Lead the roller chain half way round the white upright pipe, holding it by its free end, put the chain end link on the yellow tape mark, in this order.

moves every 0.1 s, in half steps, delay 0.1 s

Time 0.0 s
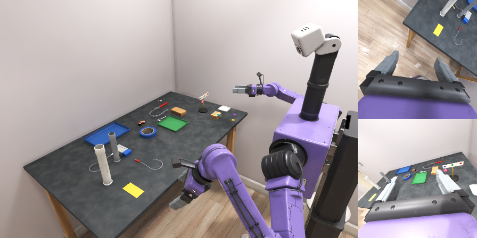C529 R581639584407510534536520591094e706660534 L495646384447580526527487595094e568662331

hold
R500496500 L500496500
R500484500e500484500 L500484500e500486500
R500468500e500468500 L500468500e500468500
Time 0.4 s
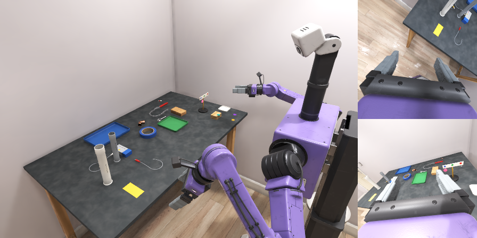C529 R581639584407510534536520591094e706660534 L495645384447580526527487595094e567661331

R500452500e500452500 L500452500e500452500
R500438500e499446502 L500440500e495442497
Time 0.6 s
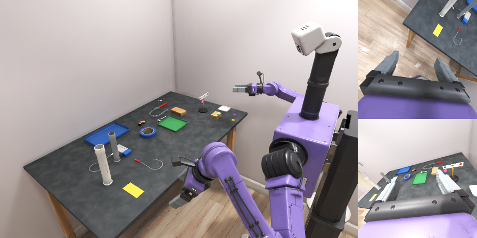C529 R581637584407510534536520591094e706658534 L495643384447580526527487595094e567659331

R500436500e499444504 L500436500e493440498
R500440500e499446502 L500440500e496442499
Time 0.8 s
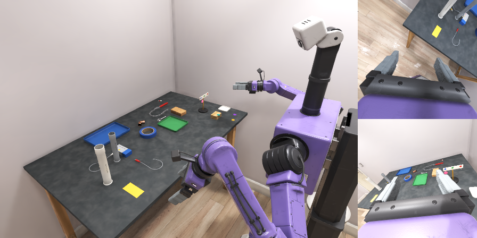C529 R581633584407510534536520591094e706654534 L495640384447580526527487595094e567655330

R500444500e500446500 L500444500e498444499
R500448500e500448500 L500446500e500448500
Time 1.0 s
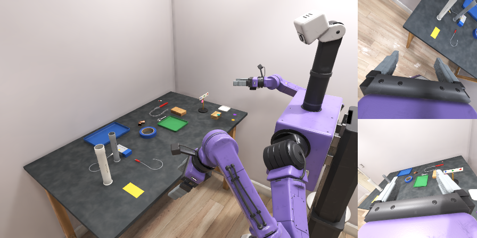C529 R581628584407510534536520591094e705649535 L495634384447580526527487595094e566650330

R500448500e500448500 L500448500e500448500
R500450500e500448500 L500450500e500450500
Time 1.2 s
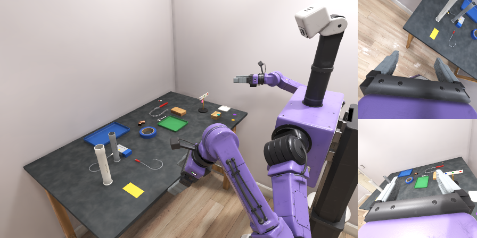C529 R581623584407510534536520591094e705644535 L495629384447580526527487595094e566645330

R500452500e501450498 L500452500e502452501
R500450500e501448498 L500450500e502450501
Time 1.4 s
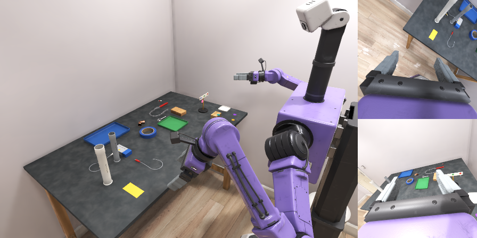C529 R581618584407510534536520591094e705640535 L495624384447580526527487595094e566641330

R500454500e501448496 L500454500e507450502
R500464500e503454495 L500464500e509460501
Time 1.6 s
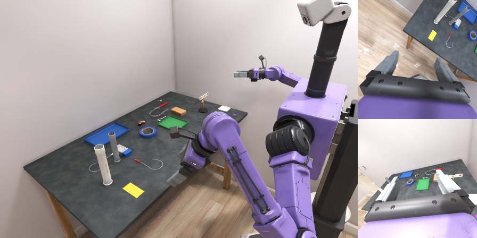C529 R581615584407510534536520591094e705636535 L495621384447580526527487595094e566636330

hold
hold
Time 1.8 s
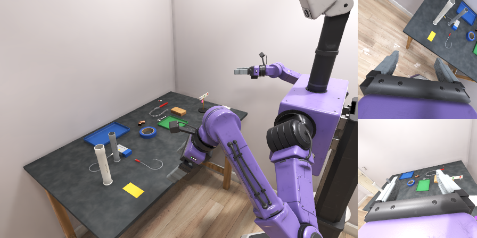C529 R581610584407510534536520591094e706631534 L495616384447580526527487595094e567632331

R500498500
hold
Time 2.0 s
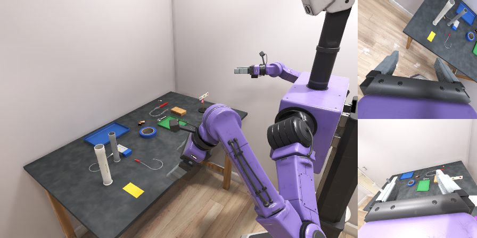C529 R581609584407510534536520591094e706630534 L495616384447580526527487595094e568631331

L500498500
hold
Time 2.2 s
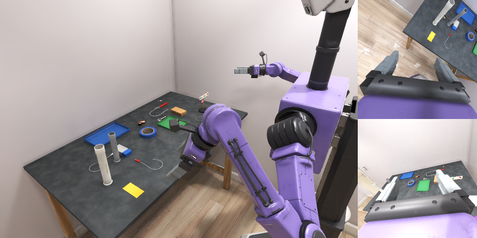C529 R581609584407510534536520591094e706630534 L495615384447580526527487595094e568631331

hold
B503500501
B510500503
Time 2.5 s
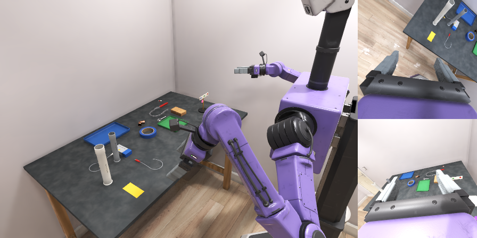C529 R581609584407510534536520591094e706630534 L495615384447580526527487595094e568631331

B520500506
B530500509
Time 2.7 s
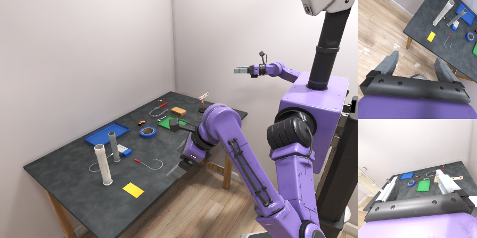C529 R580609584407510534535520591094e704630535 L494615384446580526527487595094e567631331

B539500512
B548501515
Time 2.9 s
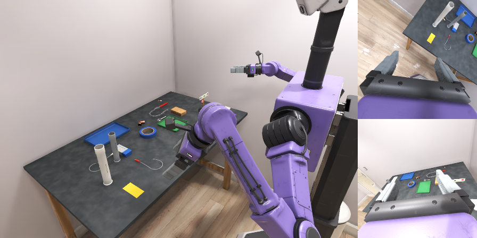C529 R574608587406510533534520592094e698630539 L491615386446580526526487596094e563631334

B556501518
B562501519
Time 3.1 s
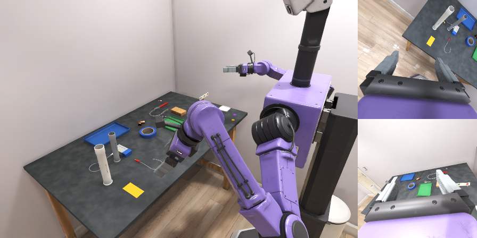C529 R563609592406510531533520592094e689630546 L483615389446580524524487596094e558631338

B567501519
B570501521
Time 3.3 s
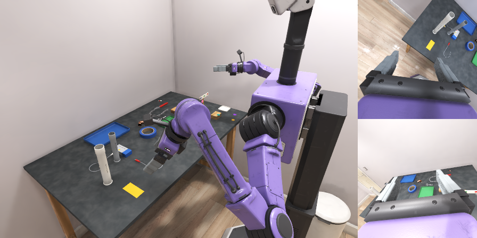C529 R552609595405510529531520593094e675630555 L477615391445580523522487597094e550631343

L498500501 B572501522
B573502522
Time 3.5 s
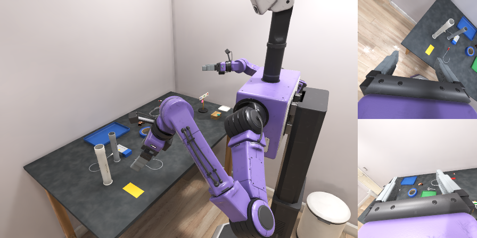C529 R531609603404510526527520594094e660630564 L464615396444580521518487597094e541631349

B572502522
B570501520
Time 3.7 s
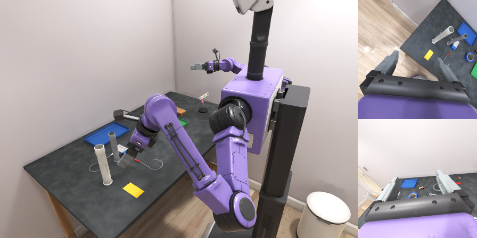C529 R514609608403510522524520595094e643630574 L453615399444580519515487598094e531631355

B565501518
B560501518
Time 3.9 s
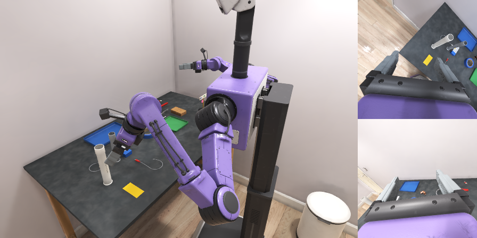C529 R496609613403511520522520596094e627630582 L442615402443580518512487598094e522631360

R504498499 B553501517
B545501513
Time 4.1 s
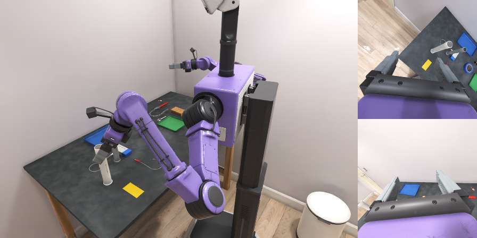C529 R484609616402511518519520596094e613630590 L434615404443581516510487599094e514631365

B536501511
B527500507
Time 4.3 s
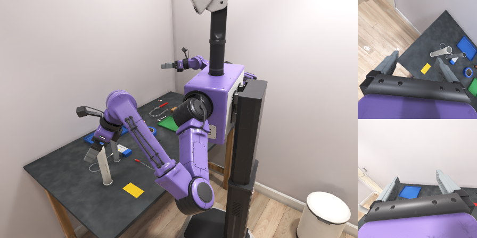C529 R472609619402511515517520596094e602630595 L426615406443581515508487599094e507631368

B517500503
hold
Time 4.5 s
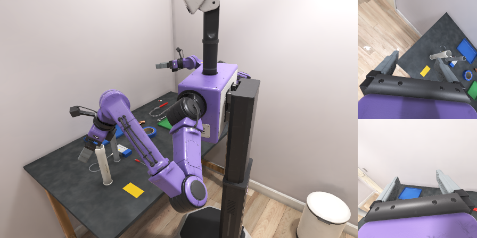C529 R462609621402511514516520597094e595630598 L420615407442581514506487599094e503631370

hold
hold
